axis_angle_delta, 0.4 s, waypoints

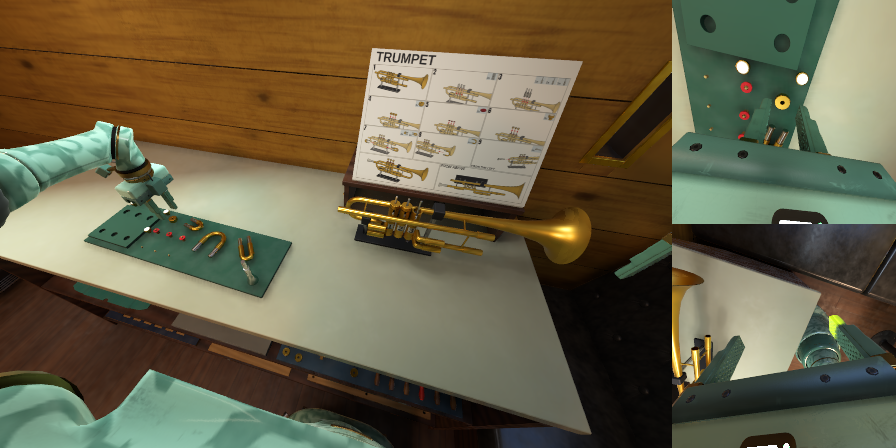R 360 -360 240, -1 0 -100, -87 -50 1, 110. L 480 613 53, 1 0 -100, 100 -5 1, 33. Base. Head 15 48. Camera 145 20 523, 65 17 -74, 26 -97 0

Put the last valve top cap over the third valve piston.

right position: 0.0 0.0 0.0
left position: -0.1 -0.1 -2.7; rotation: 0.68 -0.27 0.68 0.1
base: 0.0 0.0 0.0
head: -0.2 0.0
